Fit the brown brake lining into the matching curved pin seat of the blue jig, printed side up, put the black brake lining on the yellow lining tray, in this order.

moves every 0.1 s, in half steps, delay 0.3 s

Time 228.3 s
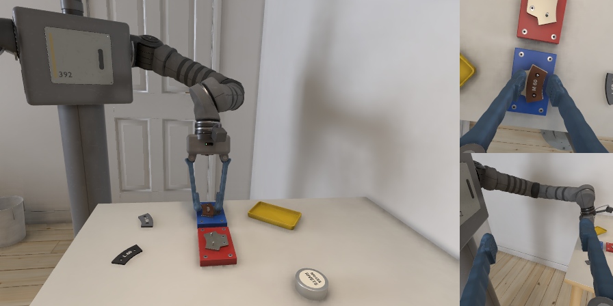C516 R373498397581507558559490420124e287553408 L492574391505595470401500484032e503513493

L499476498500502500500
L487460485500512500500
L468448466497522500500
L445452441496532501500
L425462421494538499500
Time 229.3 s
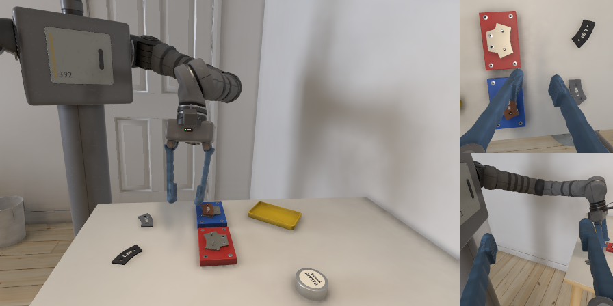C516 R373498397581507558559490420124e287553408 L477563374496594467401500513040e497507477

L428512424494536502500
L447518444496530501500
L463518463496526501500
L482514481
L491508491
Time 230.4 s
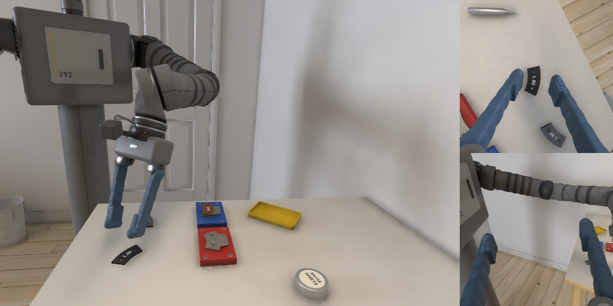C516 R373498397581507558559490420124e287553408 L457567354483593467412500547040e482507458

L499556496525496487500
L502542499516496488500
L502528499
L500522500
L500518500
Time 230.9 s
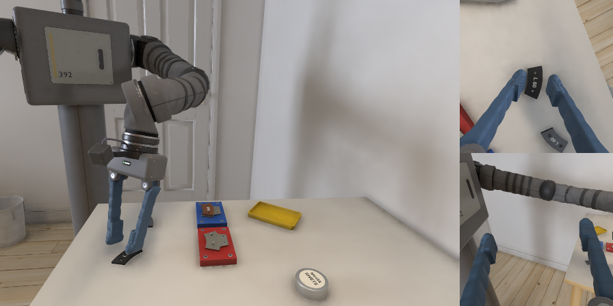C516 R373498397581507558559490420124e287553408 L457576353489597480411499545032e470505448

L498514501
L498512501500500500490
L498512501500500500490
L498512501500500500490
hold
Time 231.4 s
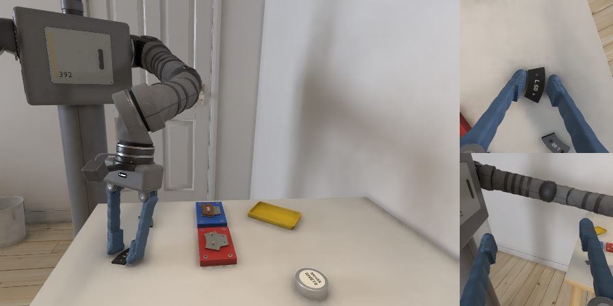C516 R373498397581507558559490420124e287553408 L458579353491598482410500544032e469506448

L502512499500500500494
hold
L502512499500500500492
hold
hold
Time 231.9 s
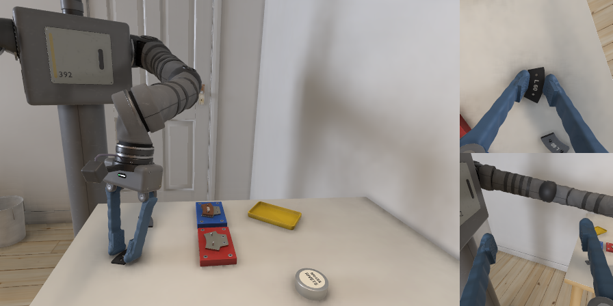C516 R373498397581507558559490420124e287553408 L457579353491598482410500544022e469506447

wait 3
L500500500
L501488502e504502502
L507474503500490500500
L516460508498478501500
L536454519496466501500
L560454531492460503500
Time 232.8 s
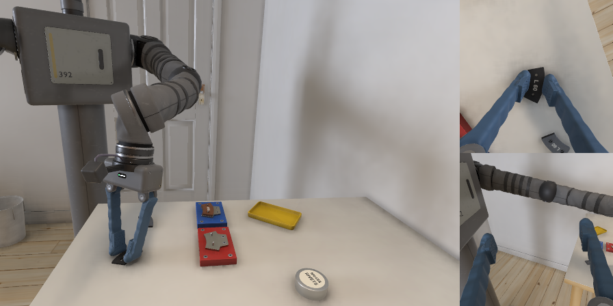C516 R373498397581507558559490420124e287553408 L458578353491598482410500544020e469506448

L575458539488456504500
L584466545488454504500
L586476547488454504500
L588480547488454501500
L590484549490454500500
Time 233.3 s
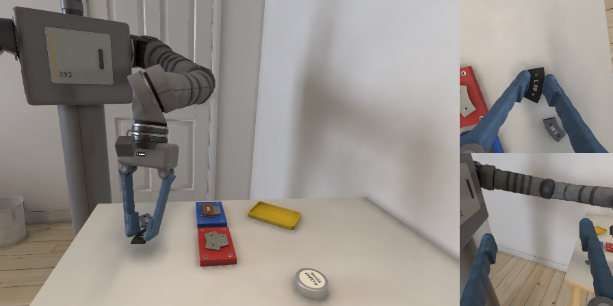C516 R373498397581507558559490420124e287553408 L468569358496597475402501519020e484505459

L591488547492454499500e544514564
L591492547494454499500
L592494549494454499500
L591496550497454500500e532488548
L591498550499454498500e531480542
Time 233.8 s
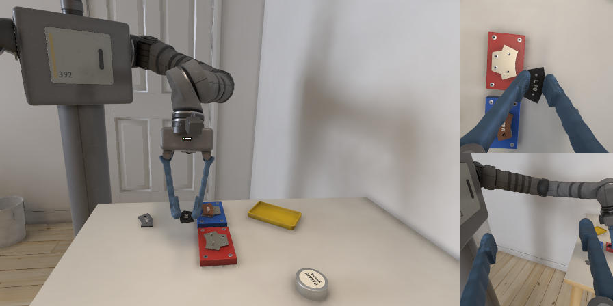C516 R373498397581507558559490420124e287553408 L487565368505594467401500484020e495507473

L591498550502454499500
L591500550503454500500
L592504552507454503500e519476523
L592506552508452504500e516474518
L589508551508452504500e511478512
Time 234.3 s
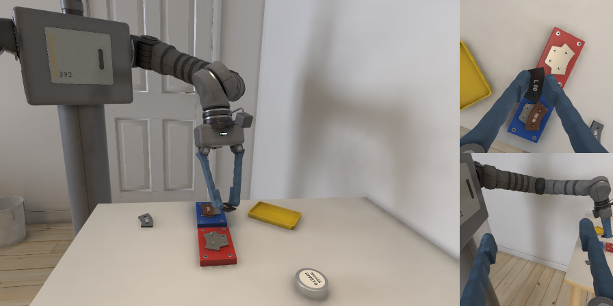C516 R373498397581507558559490420124e287553408 L507564379517594470412500452020e501505483

L586512551507454507500
L578516547509456509500
L568518540509460509500
L547520528507464510500
L530518518507472510500
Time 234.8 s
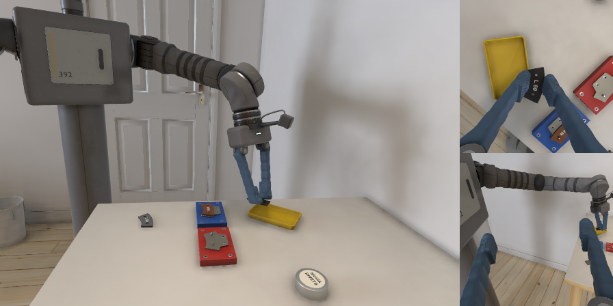C516 R373498397581507558559490420124e287553408 L526566390522596481434500425020e503501485

L515514511506482508500
hold
hold
hold
hold
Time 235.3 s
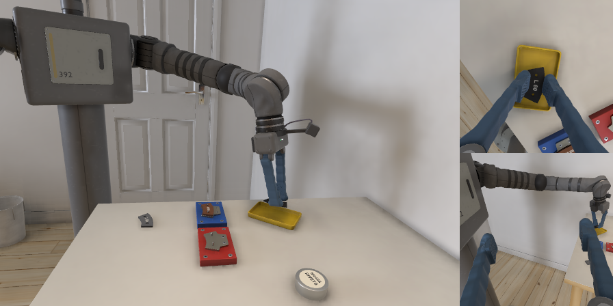C516 R373498397581507558559490420124e287553408 L534570395517598491452500412020e502501481

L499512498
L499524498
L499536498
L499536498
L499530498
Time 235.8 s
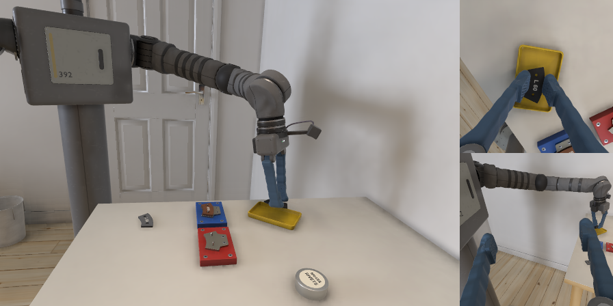C516 R373498397581507558559490420124e287553408 L534571395517598491452501412019e501502481

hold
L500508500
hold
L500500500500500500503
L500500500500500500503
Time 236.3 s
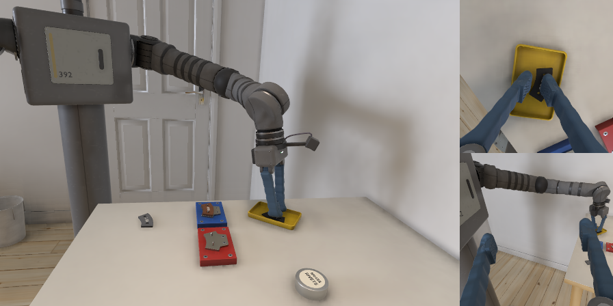C516 R373498397581507558559490420124e287553408 L534577395517598491452501412014e500504480

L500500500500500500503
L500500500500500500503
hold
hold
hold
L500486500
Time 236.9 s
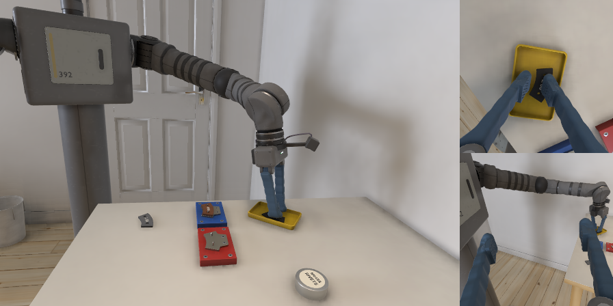C516 R373498397581507558559490420124e287553408 L534577395517598491452501412017e500504480

L500470500500502500500
L496444505498508497500
L490424510495514494540
L479404525492522489540
L465396540490524490540
L458400548490526490540
L460412547491524491540
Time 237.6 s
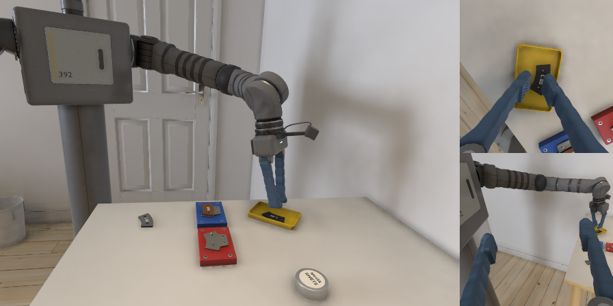C516 R373498397581507558559490420124e287553408 L533567396520597489448500415017e505499487

L467432536494520492540
L478452524495516494515
L488472514498512497500
L495488506
hold
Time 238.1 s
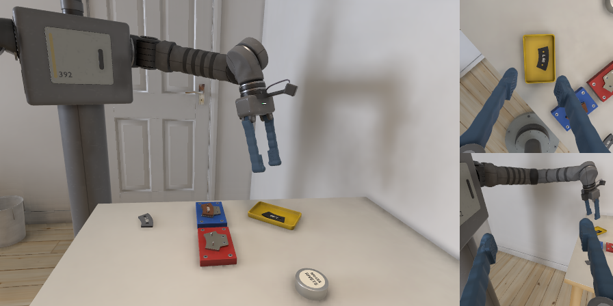C516 R373498397581507558559490420124e287553408 L526548404525594478434500425057e511492503

hold
hold
hold
hold
hold
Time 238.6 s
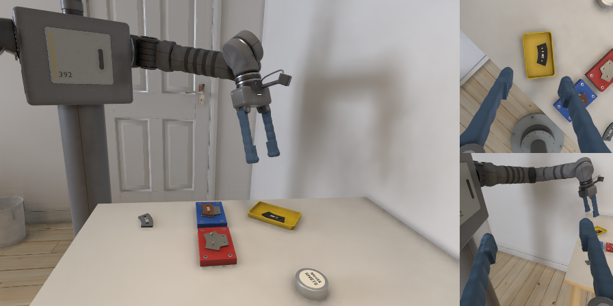C516 R373498397581507558559490420124e287553408 L525545406525594476431500428070e511491504

hold
hold
hold
hold
hold
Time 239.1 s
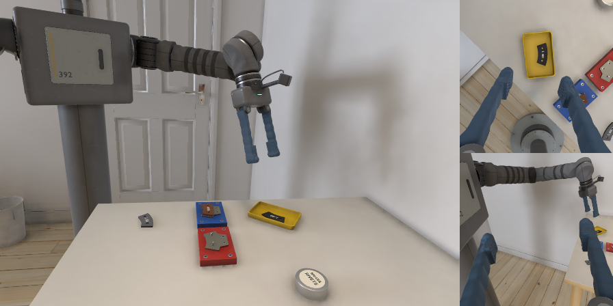C516 R373498397581507558559490420124e287553408 L525545406525594476431500428070e511491504

done
